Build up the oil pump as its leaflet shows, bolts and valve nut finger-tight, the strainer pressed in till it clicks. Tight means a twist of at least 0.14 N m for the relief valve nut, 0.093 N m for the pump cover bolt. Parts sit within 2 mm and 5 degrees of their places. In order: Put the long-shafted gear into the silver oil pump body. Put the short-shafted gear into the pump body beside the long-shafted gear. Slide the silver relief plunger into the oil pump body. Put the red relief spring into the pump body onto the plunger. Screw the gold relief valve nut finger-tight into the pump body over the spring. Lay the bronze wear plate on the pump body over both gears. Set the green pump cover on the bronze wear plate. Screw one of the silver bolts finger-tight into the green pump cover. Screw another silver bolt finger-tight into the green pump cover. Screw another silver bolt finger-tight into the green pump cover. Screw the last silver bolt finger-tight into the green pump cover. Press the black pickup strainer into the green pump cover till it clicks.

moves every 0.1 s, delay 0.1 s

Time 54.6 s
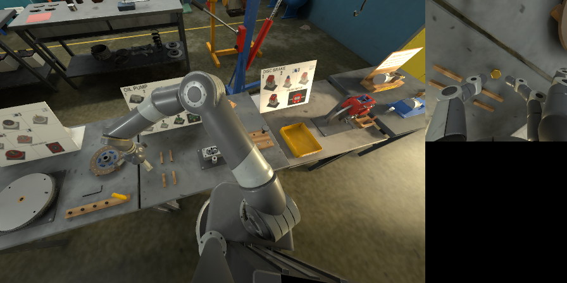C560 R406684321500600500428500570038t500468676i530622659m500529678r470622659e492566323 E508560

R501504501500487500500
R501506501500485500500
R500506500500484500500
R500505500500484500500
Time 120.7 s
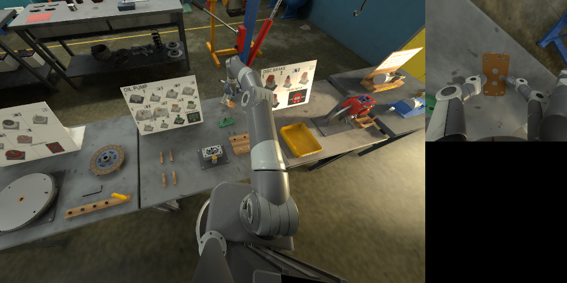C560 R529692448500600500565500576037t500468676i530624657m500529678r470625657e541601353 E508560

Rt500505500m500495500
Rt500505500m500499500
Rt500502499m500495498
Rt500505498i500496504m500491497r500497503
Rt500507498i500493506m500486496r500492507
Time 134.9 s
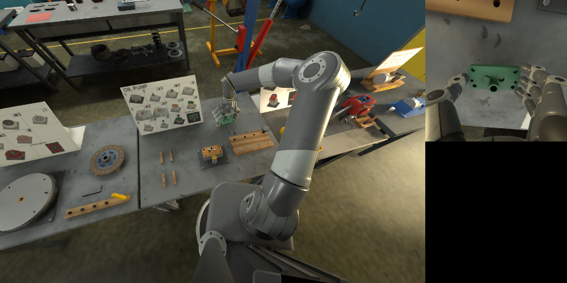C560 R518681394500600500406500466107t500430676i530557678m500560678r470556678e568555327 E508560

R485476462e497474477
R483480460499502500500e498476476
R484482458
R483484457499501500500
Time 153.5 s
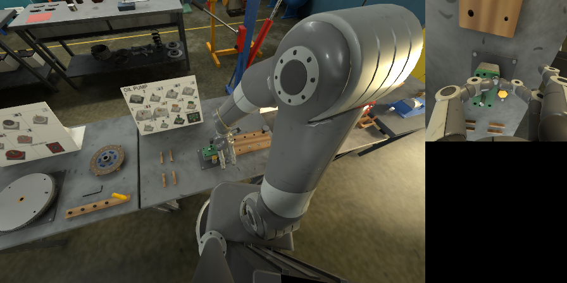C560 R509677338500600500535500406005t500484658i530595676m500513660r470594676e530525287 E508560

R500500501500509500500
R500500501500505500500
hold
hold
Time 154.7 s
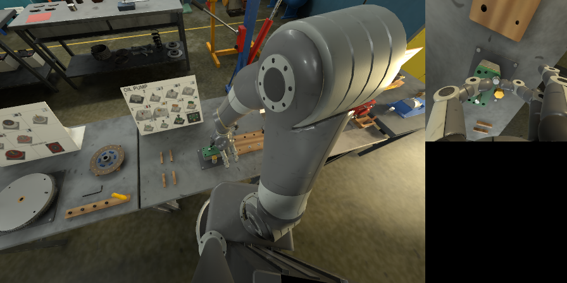C560 R509677338500600500573500432013t500481658i530597675m500517661r470597675e527525286 E508560

R500500500500449500500i500522486m500501499
R500500500500449500500i500516489r500515489
R500500500500449500500i500511491r500512491
R500500500500449500500i500507494r500510492
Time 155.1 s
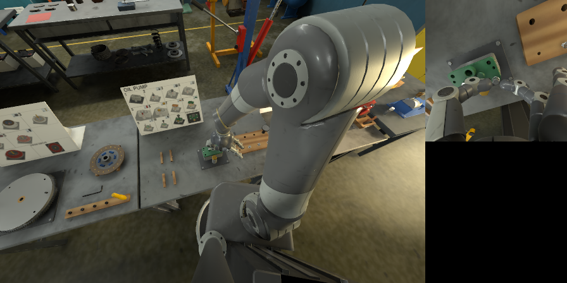C560 R509677338500600500600500505014t500480658i530622660m500518660r470618662e530525287 E508560

R500500501500449500500
R500500501500449500500i500503497
R500500500500449500500i500503497
R500500500500450500500
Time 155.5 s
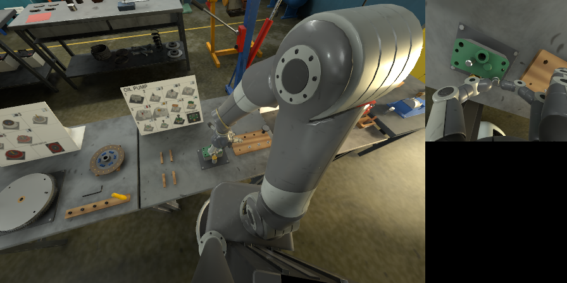C560 R509677338500600500566499575014t500480658i530619662m500518660r470624657e533525288 E508560

R500500500499450500500i500503497r500501500
R500500500499449500500i500503497
R500500500500449500500i500506494
R500500500500448500500
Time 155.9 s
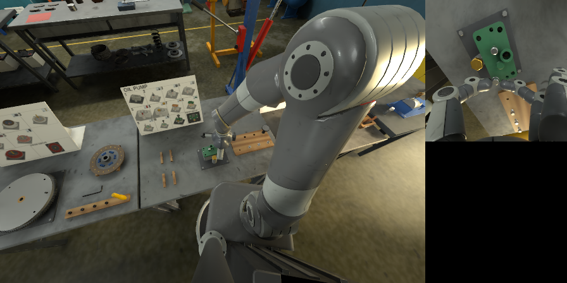C560 R509677338500600500493500600014t500480658i530617663m500518660r470625657e536526290 E508560

R500500500500447500500
R500500500500447500500
R500500500500455500500
R500500500499477500500
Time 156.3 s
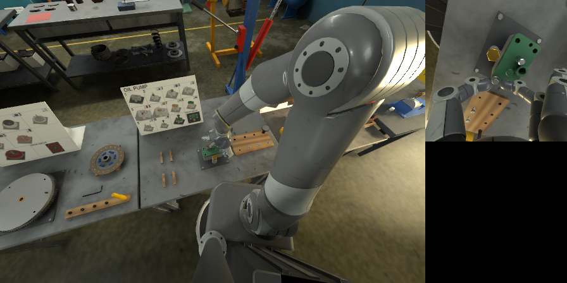C560 R509677338500600501425500566014t500480658i530619662m500518660r470625657e540526291 E508560

R500500500499494500500
hold
hold
R500500500500478500500t500505500m500495500
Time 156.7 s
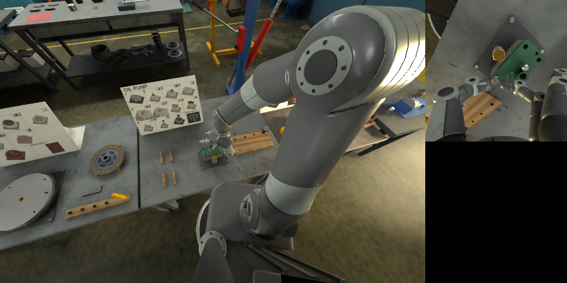C560 R509677338500600500421500561014t500480658i530619662m500518660r470625657e540526292 E508560

R500500500500458500500
R500499500500470500500
Rt500504500m500495500
R500500500t500498500m500495500
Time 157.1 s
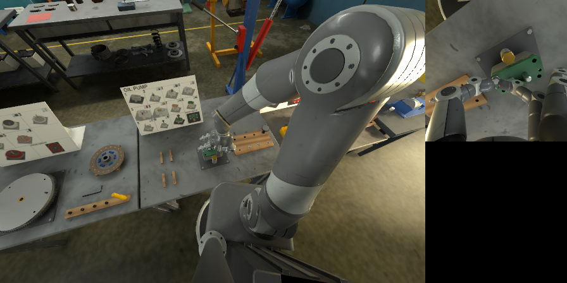C560 R509677338500600500403500525006t500484658i530619662m500513660r470625657e542526292 E508560

R500500500500505500500t500500499m500499500
R500501500500524500500t500502498i500505496m500496497r500498502
R500500500500544500500t500505497i500501499m500493495r500494505
R500500500500553500500t500506496i500496503m500491494r500493506
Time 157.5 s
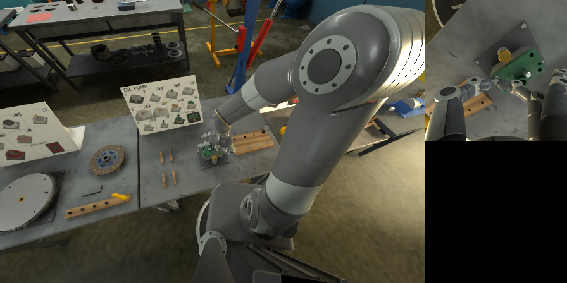C560 R509677338500600500418500557006t500483658i530620661m500512660r470623658e540526292 E508560

R500500500500554500500t500506497i500492506r500493506
R501500500500554500500t500507497i500493505m500491495r500492506
R501500500501553500500i500496502r500492506
R500500500501553500500i500499500r500492506
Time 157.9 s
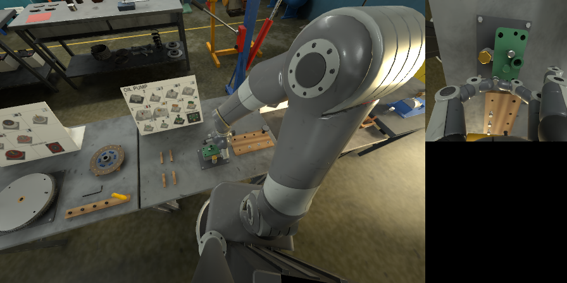C560 R509677338500600500488500599006t500484658i530607671m500512660r470614666e536526290 E508560

R500500500500553500500m500490495r500492505
R500500500500552500500
R500500500500551500500
R500500500500551500500i500505497r500495503
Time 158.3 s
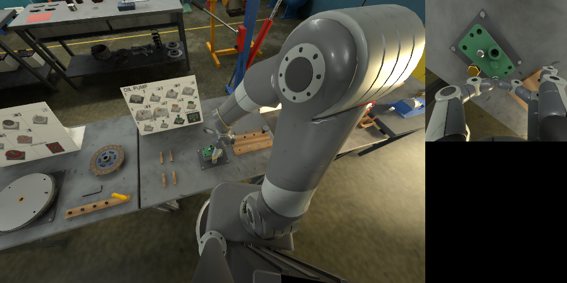C560 R510677338500600500564500577005t500484658i530603674m500512660r470605671e533525289 E508560

R500500500500551500500t500506496r500494503
R500500500500551500500
R499500500500551499500
R499500500500551499500r500496502
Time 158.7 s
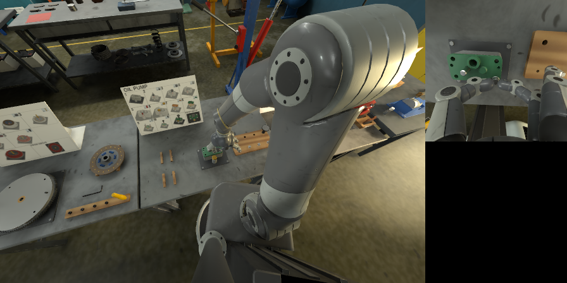C560 R510677338500600500600500507005t500484658i530607671m500513660r470599674e529525287 E508560

R499500500500551500500
R499500500500551500500
R499500500500551500500
R499500500500550500500
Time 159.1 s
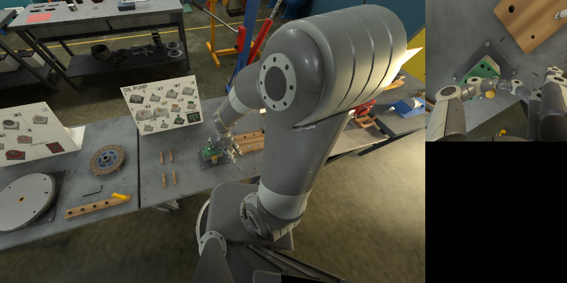C560 R510677338500600500575500434005t500484658i530608671m500513660r470597676e526525286 E508560

R499500500500550500500
R499500501500541499500
R499500501500520499500
R500500501500505500500
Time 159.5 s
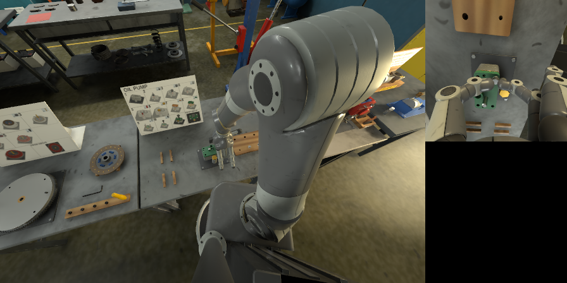C560 R509677338500600500527500404005t500484658i530608671m500513660r470597676e523525285 E508560

hold
hold
Rt500503498m500495497
R500500501500495500500t500501500m500499500
R500500501500480500500t500498500m500501500
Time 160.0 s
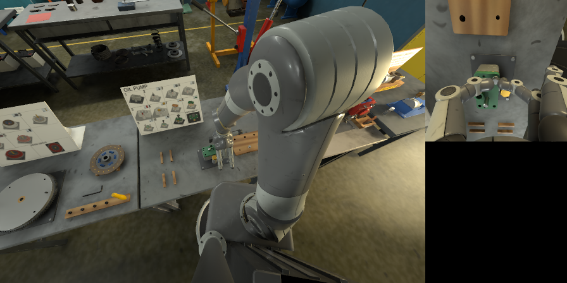C560 R509677338500600500527500404006t500484658i530608671m500513660r470597676e523525285 E508560

R500500501500465500500t500497500m500503500
R500500500500457500500t500495500m500504500
R500500500500453500500
R500500500500450500500t500498500i500505497m500503500r500508496
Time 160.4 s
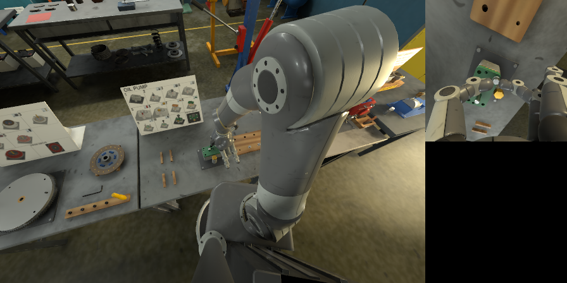C560 R509677338500600500573500432012t500481658i530608671m500516661r470597676e526525286 E508560

R501500500500449500500i500511492r500516490
R501500500500449500500m500501499r500517490
R500500500500449500500i500507495m500500499r500516489
R500500500499449500500i500505495r500514490
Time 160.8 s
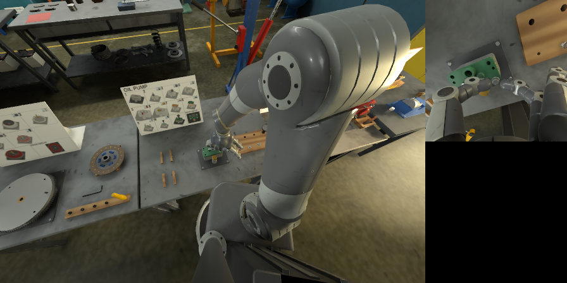C560 R510677338500600501600500504015t500480658i530616664m500518660r470612667e529525287 E508560

R500500500499449500500i500506495r500510492
R500500500500449501500i500507494r500507494
R500500500500449501500i500506495
R500500500500449500500
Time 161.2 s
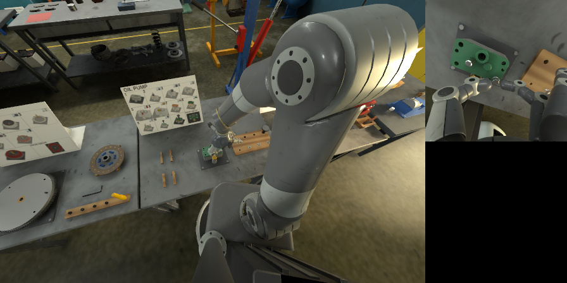C560 R509677338500600500566500575015t500480658i530623658m500518660r470623658e532525288 E508560

R500500500500450500500
R500500500500449500500
R500500500500448500500
R500500500500448500500
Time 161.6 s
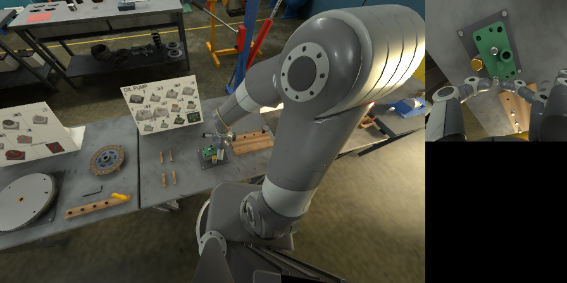C560 R509677338500600500492500600015t500480658i530624657m500518660r470624657e535525290 E508560

R500500500500447500500
R500500500500448500500
R500500500500466500500
R500500500500487500500
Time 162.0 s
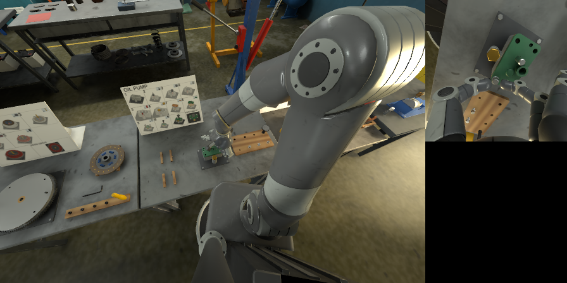C560 R509677338500600500424500566015t500480658i530624657m500518660r470624657e538526291 E508560

hold
hold
R500500500500478500500t500503500m500498500
R500500500500458500500t500505500m500495500
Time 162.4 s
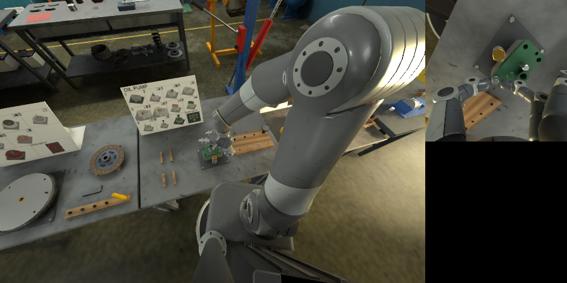C560 R509677338500600500418500557015t500480658i530624657m500518660r470624657e539526291 E508560

R500500500500471500500t500505500
R500500500500491500500t500505500m500495500
Rt500499500m500495500
R500500500500505500500m500495500
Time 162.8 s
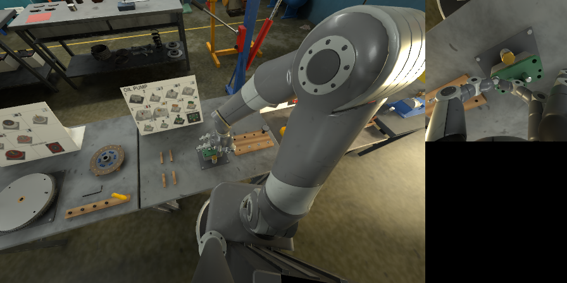C560 R509677338500600500403500525006t500484659i530624657m500513660r470624657e541526292 E508560

R500500500500524500500t500502498m500497498r500499501
R501500500500544500500t500505497i500496503m500494496r500494505
R501500500500553500500t500507496i500492507m500491494r500493506
R500500500500554500500i500490508r500492506
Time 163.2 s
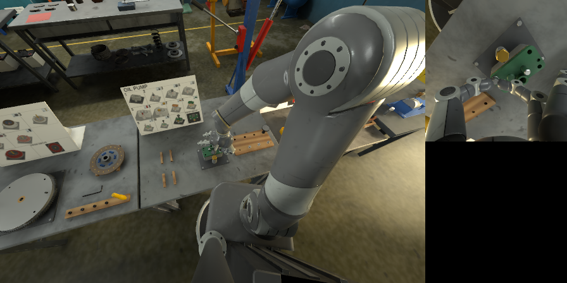C560 R509677338500600500424500566006t500483658i530621660m500513661r470622659e538526291 E508560

R500500500500554500500i500492506m500489494r500492506
R500500500500554500500i500493505r500492506
R500499500500553500500i500493505r500492505
R500499500500553500500i500493504r500492505
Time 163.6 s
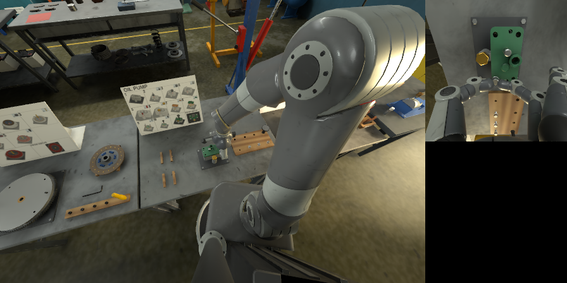C560 R509677338500600500499500600006t500484658i530611668m500512660r470612667e534525289 E508560

R500500500500552500500m500490494r500492505
R500500500500551500500r500492505
R500500500500551500500i500495503r500492505
R499500500500551500500i500494503r500493504
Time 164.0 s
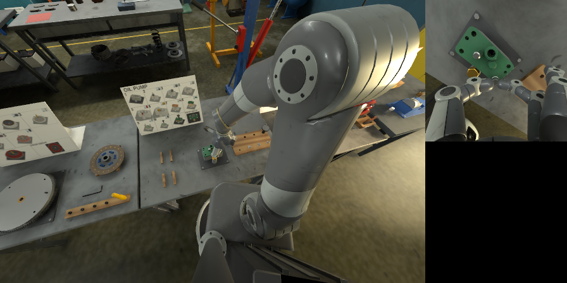C560 R510677338500600500572500570005t500484658i530605672m500512661r470603672e531525288 E508560

R499500500500551500500
R499500500500551499500
R499500500500551499500i500496501
R499500500500550500500
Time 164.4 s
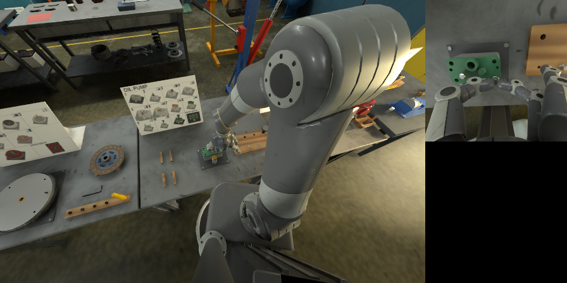C560 R510677338500600500600500497006t500484658i530599675m500512661r470598675e527525287 E508560

R499500500500550500500i500496501r500499500
R499500500500551500500
R499500500500552500500
R499500501500552500500r500498501
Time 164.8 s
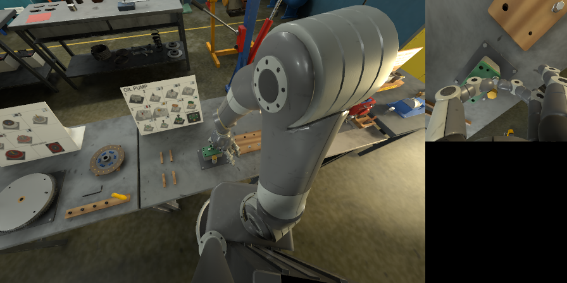C560 R510677338500600500568500427005t500484658i530594676m500512661r470597676e524525285 E508560

R499500501500540500500
R499499501500519500500
hold
hold
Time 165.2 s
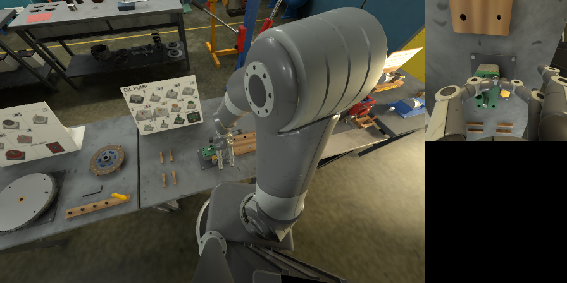C560 R509677338500600500526500403005t500484658i530594676m500513661r470595677e522526285 E508560

Rt500505498m500492496
R500500501500496499500t500502499m500497499
R500500501500481499500t500499500m500501500
R500500501500465500500t500497500m500502500
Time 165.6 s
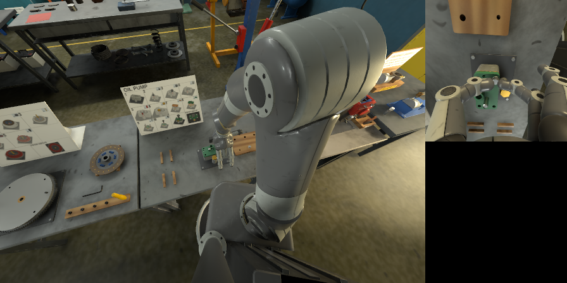C560 R509677338500600500532500405005t500484658i530594676m500513661r470595677e522526285 E508560

R500500501500456501500t500496500m500504500
R500500500500451500500t500496500
R500500500500448500500i500504498m500504500r500504498
R501500500500448500500t500499500i500513493r500515492
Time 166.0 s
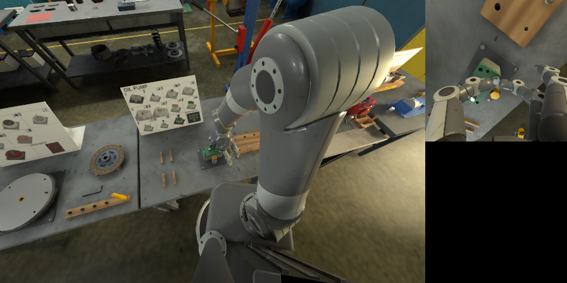C560 R509677338500600500586500448013t500481658i530594676m500516661r470595677e526525286 E508560

R501500500500449500500i500517491m500501499r500522487
R500500500500449500500i500521488r500522486
R500500500500449500500r500514490
R500500500499449500500i500511492r500509492
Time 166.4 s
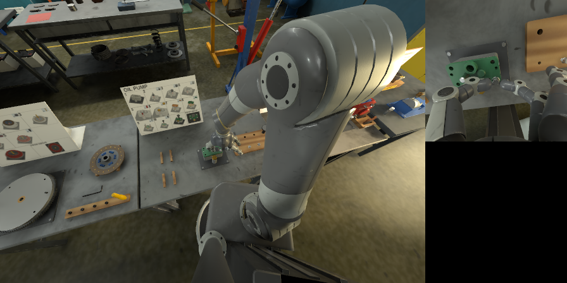C560 R510677338501600501597499526015t500480658i530614665m500518660r470617664e529525287 E508560

R500500500499449500500i500508493r500505495
R500500500500449501500r500505496
R500500500500449501500
R500499500500449500500
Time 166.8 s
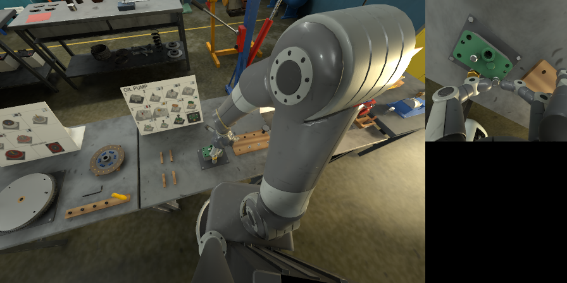C560 R509677338500600500549500587015t500480658i530623658m500518660r470620661e532525289 E508560

R500500500500449500500r500504496
R500500500500449500500i500501500
R500500500500447500500r500503497
R500500500500447500500r500504496
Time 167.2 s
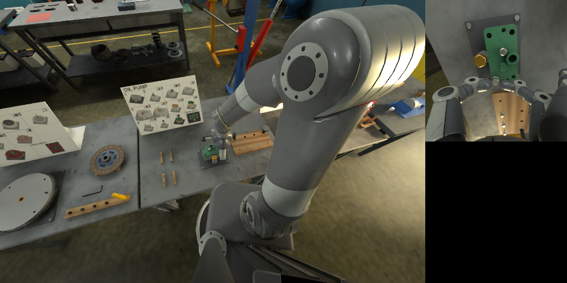C560 R509677338500600500471500596015t500480658i530625657m500518660r470621660e535526290 E508560

R500500500500450500500
R500500500500468500500
R500500500500488500500
hold
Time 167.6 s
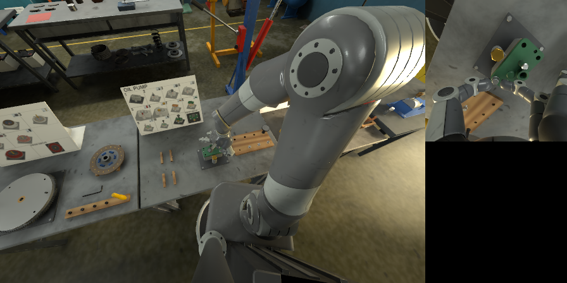C560 R509677338500600500421499562015t500480658i530625657m500518660r470622660e538526291 E508560

hold
R500500499500478500500t500504500m500497500r500503497
R500500499500458499500t500505500m500495500
R500500500500471499500t500505500
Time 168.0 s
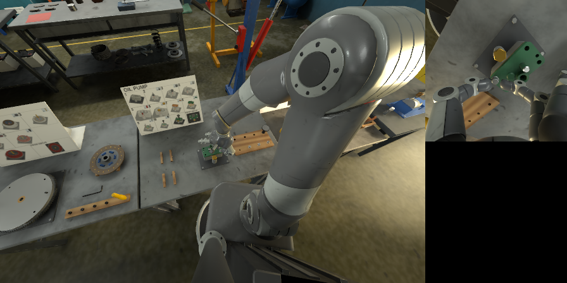C560 R509677338500600500409500541012t500481658i530625657m500517660r470621660e539526291 E508560

R500500501500491500500t500504500m500495500
Rt500499500m500495500
R500500500500505500500t500500499m500499500
R500500500500524500500t500502497i500498501m500496497r500503497
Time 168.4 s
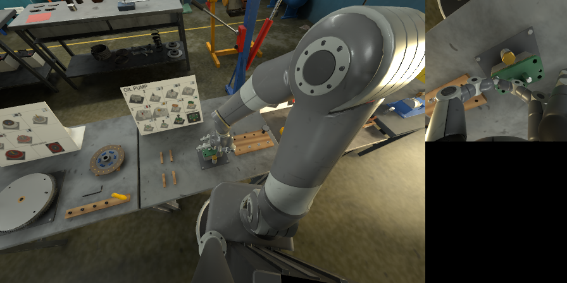C560 R509677338500600500403500526006t500483659i530625657m500513661r470621661e539526292 E508560

R500500500500544500500t500505497i500495505m500493495r500499501
R500500500500553500500t500507496i500493506m500490494r500495504
R500500500500554500500i500492506r500493506
R500500500500554500500i500492506r500492506
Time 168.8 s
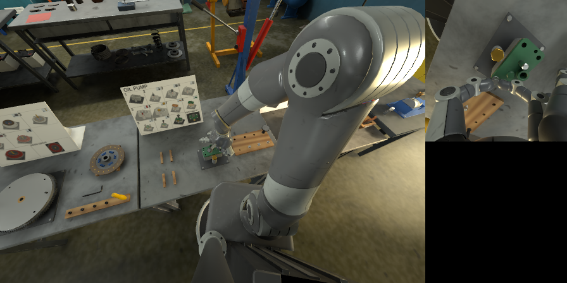C560 R509677338500600500440500580007t500483658i530620661m500513660r470617663e536526290 E508560

R500500500500553500500i500492506r500493505
R500500500500553500500i500492505r500495503
R500500500500553500500i500492505
R500500500501553500500i500492505r500501499
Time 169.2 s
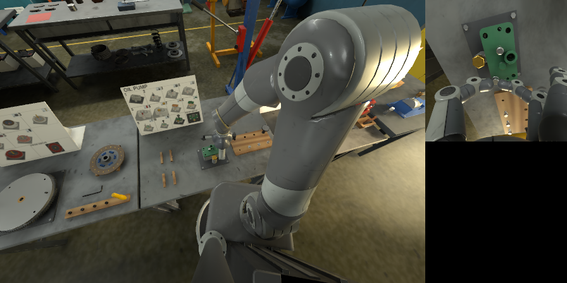C560 R509677338500600499519501598007t500483658i530610668m500513660r470606672e532526289 E508560

R500500500501552500500i500492505
R500500500500551500500i500492505
R500500500500550500500
R499500500500550500500
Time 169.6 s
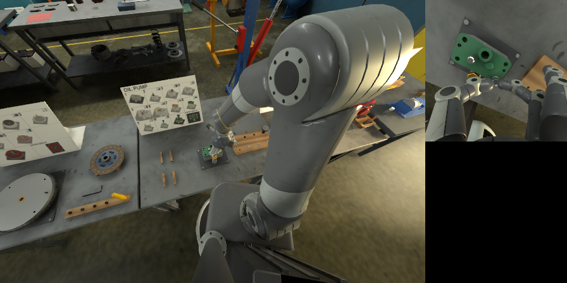C560 R510677338500600500584500554006t500483658i530600674m500513660r470603673e529525288 E508560

R499500500500551500500
R499500500500552500500
R499500500500553499500
R499500500500553499500
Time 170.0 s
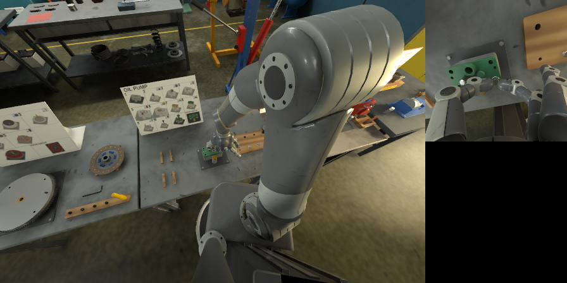C560 R510677338500600500597500477006t500484658i530599675m500513661r470603673e525525286 E508560

R499500500500553500500
R499500500500553500500
R499500500500553500500
R499500500500537500500
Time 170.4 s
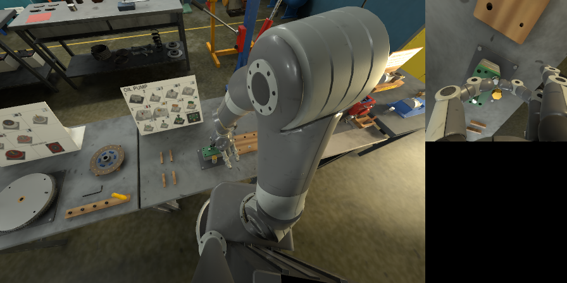C560 R509677338500600500549500413006t500484658i530599675m500513661r470603673e521526285 E508560

R500500501500515500500t500505497m500489493
hold
hold
Rt500503499m500492496r500503498
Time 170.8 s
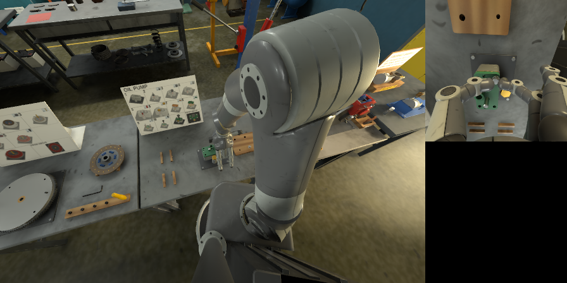C560 R509677338500600500526500403006t500484658i530599675m500513660r470603673e521526285 E508560

R500500500500495500500t500501500m500498499r500501500
R501500500500475500500t500499500m500501500
R501500501500455500500t500497500m500503500
R501500501500447500500t500496500m500504500
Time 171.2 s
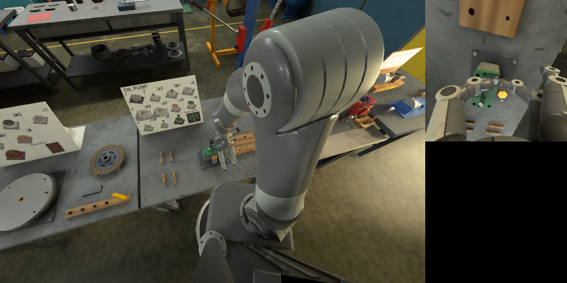C560 R509677338500600500559500419008t500484658i530599675m500514661r470603673e523526285 E508560

R500500500500446500500r500498501
R500500500500446500500i500510494r500508495
R500499500500446500500i500515491r500513491
R500499500500448500500i500520487r500516488
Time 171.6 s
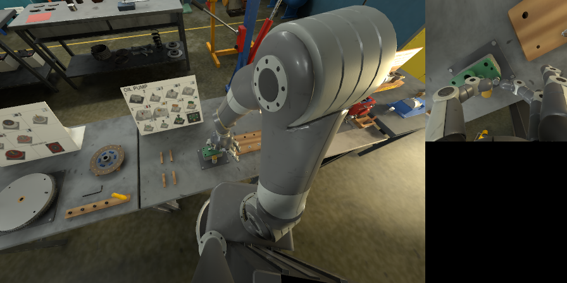C560 R509677338500600500600500490013t500481658i530606671m500517661r470609669e526525287 E508560

R500500500500449500500i500515490r500511491
R500500500500449500500i500510492r500509493
R500500500500449500500i500506495
R500500500500449500500i500505496r500505496
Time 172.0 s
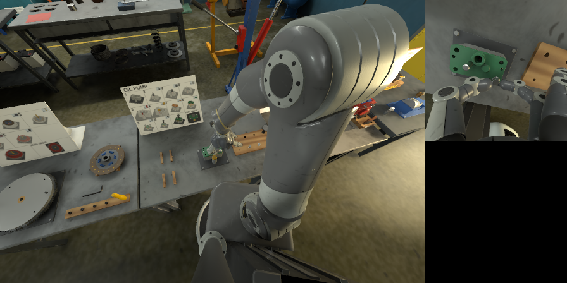C560 R509677338500600501576499565014t500480658i530620662m500517661r470618663e529525288 E508560

R500500500499449500500r500505496
R500500500499449500500i500503497r500505496
R500500500500448500500i500503497
R500500500500447500500
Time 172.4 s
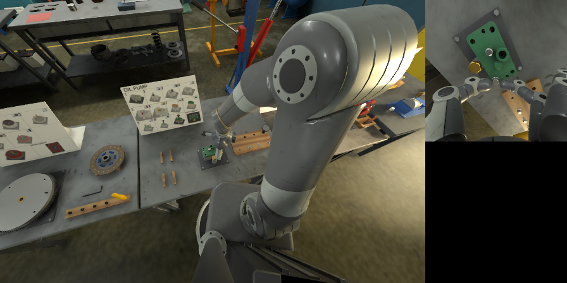C560 R509677338500600500506500600014t500480658i530622660m500517661r470623659e533525289 E508560

R500500500500446500500i500504496r500502498
R500500500499446500500
R500500500499447500500
R500500500500464500500r500503497
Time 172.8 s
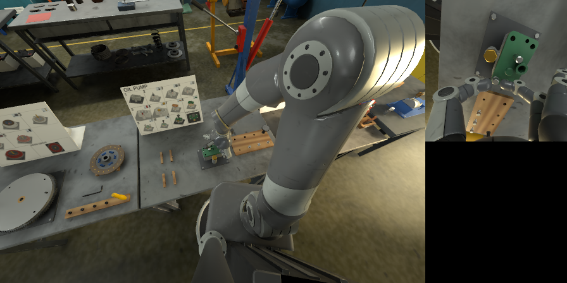C560 R509677338500600500430500571014t500480658i530622660m500517661r470622659e536526291 E508560

R500500500500486500500
hold
hold
R501500500500478500500t500502500i500503497m500498499r500502498
